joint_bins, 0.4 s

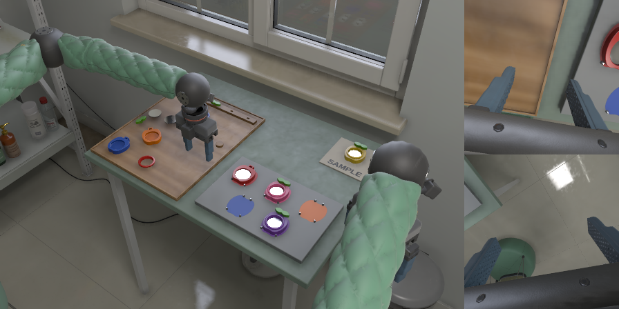R joints 110 65 -95 93 99 -102 28, 774 -524 269, 0 0 -100, 0 -100 0, 110. L joints 90 36 -89 104 90 -91 86, 759 76 90, 1 0 -100, 30 -95 0, 65. Torso joints 522. Camera 274 -820 995, 41 62 -67, 82 -57 -2

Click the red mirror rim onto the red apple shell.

128 128 128 127 128 127 128 255 129 164 128 165 129 128 130 151 126
